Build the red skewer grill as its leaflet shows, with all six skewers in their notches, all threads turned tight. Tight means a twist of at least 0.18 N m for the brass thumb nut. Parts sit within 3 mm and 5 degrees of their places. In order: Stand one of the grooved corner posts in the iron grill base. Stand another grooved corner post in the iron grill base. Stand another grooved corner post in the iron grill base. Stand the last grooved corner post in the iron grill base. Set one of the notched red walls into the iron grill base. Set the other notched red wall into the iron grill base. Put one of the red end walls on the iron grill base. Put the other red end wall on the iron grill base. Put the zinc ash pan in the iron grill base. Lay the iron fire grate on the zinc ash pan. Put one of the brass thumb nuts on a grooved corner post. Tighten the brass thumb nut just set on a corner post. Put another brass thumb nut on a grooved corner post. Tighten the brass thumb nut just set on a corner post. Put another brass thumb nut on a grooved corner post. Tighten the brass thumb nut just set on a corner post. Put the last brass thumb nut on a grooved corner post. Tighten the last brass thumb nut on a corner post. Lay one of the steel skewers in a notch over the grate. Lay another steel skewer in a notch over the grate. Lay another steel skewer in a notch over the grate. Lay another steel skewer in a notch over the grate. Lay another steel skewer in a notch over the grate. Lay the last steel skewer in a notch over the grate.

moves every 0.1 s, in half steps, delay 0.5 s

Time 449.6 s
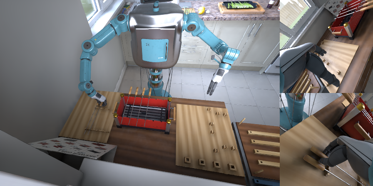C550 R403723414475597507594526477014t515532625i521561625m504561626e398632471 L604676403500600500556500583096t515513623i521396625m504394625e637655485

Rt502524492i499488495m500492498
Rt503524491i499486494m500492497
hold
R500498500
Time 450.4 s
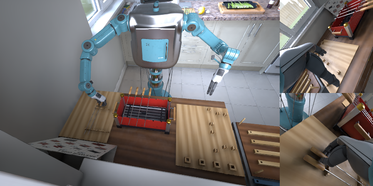C550 R403723414475597507594526477010t515533624i521558625m504559625e398632471 L604676403500600500556500583096t515513623i521396625m504394625e637655485

R500406500e473446525
R500394500498500500500e473444525
R500388500e479448528
R504388500
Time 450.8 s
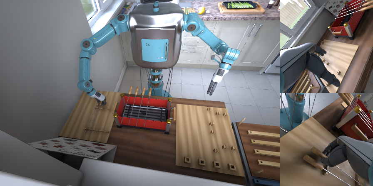C550 R403719414475597507594526477010t515533624i521558625m505559625e397630472 L604676403500600500556500583096t515513623i521396625m504394625e637655485

R530406499500500500500
R564432499
R591462496
R607486497500500500500
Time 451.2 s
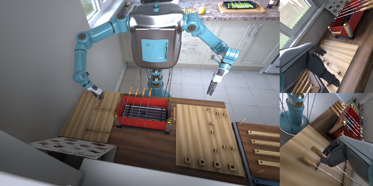C550 R403698414474597506594526477010t515533624i521558625m505559625e391620477 L604676403500600500556500583096t515513623i521396625m504394625e637656485

R613500498498500500500e513494469
R615500496e518492462
R615500496e525496452
R615500498e529498451
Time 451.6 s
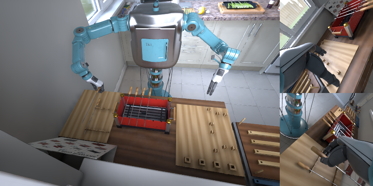C550 R412680413474596505594526477010t516533624i521558625m505559625e389613481 L604676403500600500556500583096t515513623i521396625m504394625e637655485

R615500498e536500445
R615500498498500500500e542500442
R615500498e546500443
R613500496e554502441
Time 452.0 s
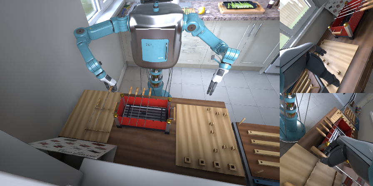C550 R436680412474596505594527477010t516533624i521558625m505559625e392611475 L604676403500600500556500583096t515513623i521396625m504394625e637656485

R613498496498500498500e563500440
R613500498e566498443
R613500498t502522492m500491496
R615500496498500500500
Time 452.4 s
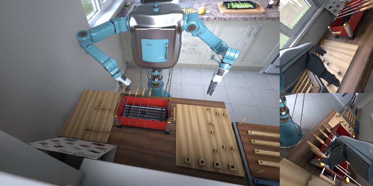C550 R460680412473596504593527476010t516533624i521558625m505559625e399611463 L604676403500600500556500583096t515513623i521396625m504394625e637655485

R615500496
R611502498e589502459
R593518500e578508470
R568536499496500500500
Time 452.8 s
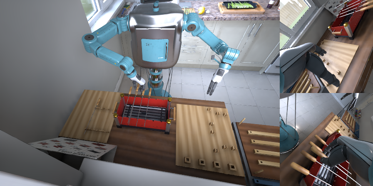C550 R484680411474596504594526476010t516533624i521558625m505559625e412611450 L604677403500600500556500583096t515513623i521396625m504394625e637655485

R538544500
R512538499
R500524500
hold
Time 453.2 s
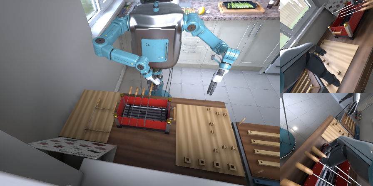C550 R508680410474596503593527476010t515533624i521558625m504559625e431612439 L604676403500600500556500583096t515513623i521396625m504394625e637655485

hold
R500500500
hold
hold
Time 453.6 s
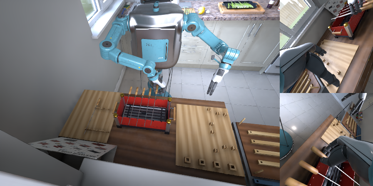C550 R515689409473596502593526476010t515533624i521558625m504559625e440616437 L604676403500600500556500583096t515513623i521396625m504394625e637655485

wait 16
Rt502522492m500490495
hold
hold
hold
hold
hold
hold
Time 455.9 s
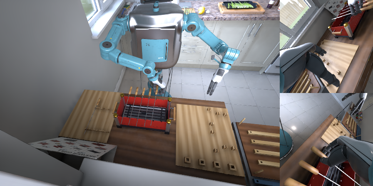C550 R515689409474596502593526476010t515533624i521558625m504559625e440617437 L604676403500600500556500583096t515513623i521396625m504394625e637655485

R500508500500498500500
R500518500500496500500
R500522500500494500500
R500522498
R500520498
R500518500
R500512500
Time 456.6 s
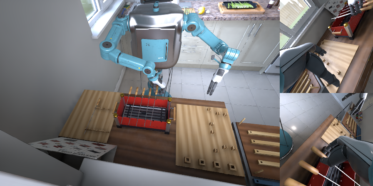C550 R515689409474596502594526476010t515533624i521557625m504558624e440617437 L604676403500600500556500583096t515513623i521396625m504394625e637655485

hold
hold
hold
hold
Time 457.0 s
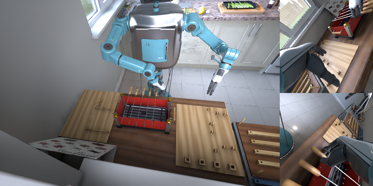C550 R515694409474596501594526479010t515533624i521557625m504558624e441621437 L604676403500600500556500583096t515513623i521396625m504394625e637655485

hold
hold
hold
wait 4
R500500500502500498500
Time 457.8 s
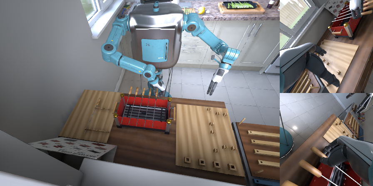C550 R515696409474596501594526479010t515533624i521557625m504559624e441621437 L604676403500600500556500583096t515513623i521396625m504394625e637655485

hold
R500500500504500498500
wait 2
Rt501517495i499490497m501493497
R500498500t500506499i500497499m500497499
Rt500499500i500501500m500501500
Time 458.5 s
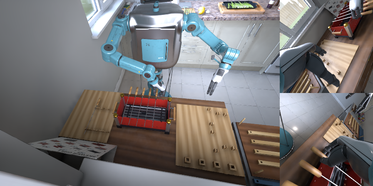C550 R515696409474597502594525479010t515533624i521557625m504558624e441622437 L604676403500600500556500583096t515513623i521396625m504394625e637656485

Ri500501500
R500496500t500499500i500502500m500502500
R500484500t500498500i500502500m500502500
R498468500t500497500i500503500m500503500
R492448501e486464499
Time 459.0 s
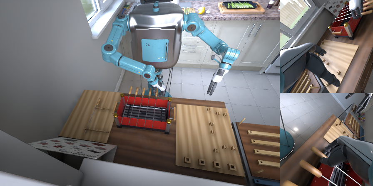C550 R515696409475597504595525480010t515533624i521558625m504559625e441622437 L604676403500600500556500583096t515513623i521396625m504394625e637656485

R478436502502500500500t500499500i500503500m500502500
R443454502
R409480502i500502500m500501500
R391496503
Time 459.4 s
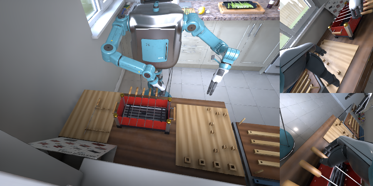C550 R515695409475597504595525479015t515530625i521560625m504561625e440621437 L604676403500600500556500583096t515513623i521396625m504394625e637656485

R389498504e415490543
R389500504
R389500504m500501500
R389502502502502502500
